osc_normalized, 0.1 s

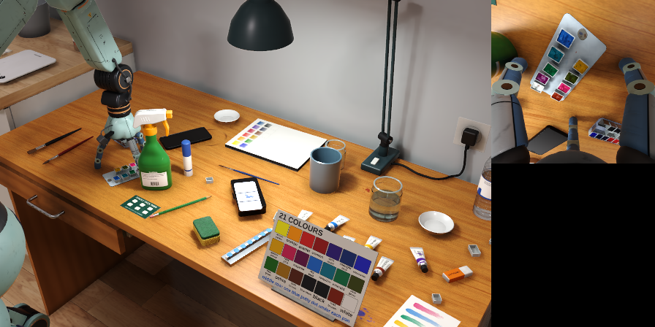R 433 -14 766, -3 -4 -100, 32 95 -5, 142, tips 0 -82 146, 71 41 147, -71 41 146. Base. Camera -443 -1009 1615, 68 47 -56, 56 -83 -1

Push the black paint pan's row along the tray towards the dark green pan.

[0.011, 0.001, 0.001, -0.010, 0.001, 0.003, -1.00, 0.000, 0.000, 0.000, 0.000, 0.000, 0.000, 0.000, 0.000, 0.000, 0.000, 0.000, 0.000]
